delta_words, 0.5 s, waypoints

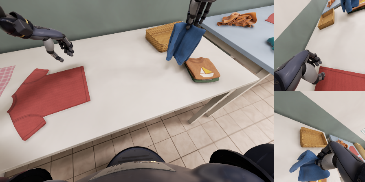R 209 207 475, 1 100 8, 18 -8 98, 0, tips 16 37 125, 18 54 126, 4 50 125, -12 47 122, -28 49 109. L -305 297 391, 0 100 0, -50 0 -87, 30, tips 15 -24 124, 21 -69 125, 4 -69 125, -13 -69 122, -28 -72 109. Base. Head -5 55. Camera 459, 0 82 57, 100 0 0

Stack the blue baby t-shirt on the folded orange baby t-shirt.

R right 23 up 1 away 3 tipaway 1 ccw 5t502523490i502483493m501495498r500500500 L right 0 open 1t500501500i500499500m500500500r500500500l500500500 B500500500 E500500
